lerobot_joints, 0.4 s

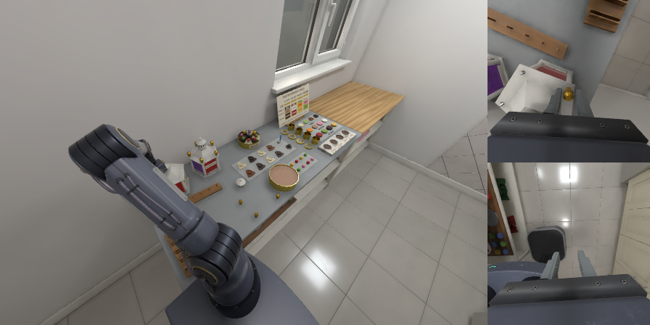R joints -27 -10 -29 118 -27 72 6, 300 -308 314, 0 0 -100, 0 -100 0, 35. L joints 118 27 37 85 -21 53 -158, 46 680 157, 0 1 -100, -99 -16 0, 27. Torso joints 560. Base. Head 47 46. Camera 25 60 795, 47 51 -72, 74 -68 0
{"right_j1.pos": -26.7, "right_j2.pos": -10.4, "right_j3.pos": -29.5, "right_j4.pos": 118.2, "right_j5.pos": -26.6, "right_j6.pos": 71.9, "right_j7.pos": 6.2, "right_grip.pos": 32, "left_j1.pos": 117.7, "left_j2.pos": 27.3, "left_j3.pos": 37.0, "left_j4.pos": 85.1, "left_j5.pos": -21.3, "left_j6.pos": 53.1, "left_j7.pos": -157.9, "left_grip.pos": 25, "t1.pos": 560.1, "forward.pos": 0.0, "left.pos": 0.0, "turn_left.pos": 0.0, "pan.pos": 47.3, "tilt.pos": 46.0}

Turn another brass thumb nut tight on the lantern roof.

{"right_j1.pos": -26.7, "right_j2.pos": -10.4, "right_j3.pos": -29.5, "right_j4.pos": 118.2, "right_j5.pos": -26.6, "right_j6.pos": 71.9, "right_j7.pos": 6.1, "right_grip.pos": 32, "left_j1.pos": 116.4, "left_j2.pos": 26.8, "left_j3.pos": 35.1, "left_j4.pos": 85.3, "left_j5.pos": -20.1, "left_j6.pos": 52.8, "left_j7.pos": -151.0, "left_grip.pos": 25, "t1.pos": 560.1, "forward.pos": -0.2, "left.pos": 0.1, "turn_left.pos": 0.0, "pan.pos": 47.2, "tilt.pos": 46.0}
